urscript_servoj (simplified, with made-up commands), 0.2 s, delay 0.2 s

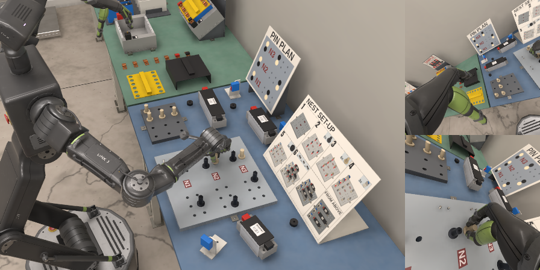R joints 46 60 -46 83 89 -59 -32, 533 -349 39, 1 1 -100, 74 67 2, 8, tips 15 33 125, 24 55 126, 7 58 126, -10 42 59, -21 41 53. L joints 139 25 -84 106 104 -98 82, 359 35 434, 0 0 -100, -100 0 0, 96, tips 15 12 123, 21 -106 124, 4 -106 125, -13 -107 122, -28 -104 102. Torso joints 447. Base. Camera -74 -1247 1174, 38 62 -69, 85 -53 0
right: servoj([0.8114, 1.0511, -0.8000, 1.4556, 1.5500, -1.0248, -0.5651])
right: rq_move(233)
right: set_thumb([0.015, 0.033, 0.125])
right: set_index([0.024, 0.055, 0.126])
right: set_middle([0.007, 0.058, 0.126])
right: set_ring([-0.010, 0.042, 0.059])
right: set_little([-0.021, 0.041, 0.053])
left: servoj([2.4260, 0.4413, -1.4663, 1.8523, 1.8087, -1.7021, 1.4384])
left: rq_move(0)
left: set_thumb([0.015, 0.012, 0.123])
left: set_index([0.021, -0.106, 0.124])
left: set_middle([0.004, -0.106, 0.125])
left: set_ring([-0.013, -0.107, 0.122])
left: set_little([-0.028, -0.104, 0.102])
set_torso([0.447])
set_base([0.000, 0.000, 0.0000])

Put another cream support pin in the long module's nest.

right: servoj([0.7896, 1.0411, -0.8027, 1.4406, 1.5477, -1.0017, -0.5833])
right: rq_move(255)
right: set_thumb([0.015, 0.040, 0.123])
right: set_index([0.024, 0.054, 0.125])
right: set_middle([0.006, 0.053, 0.124])
right: set_ring([-0.010, 0.042, 0.058])
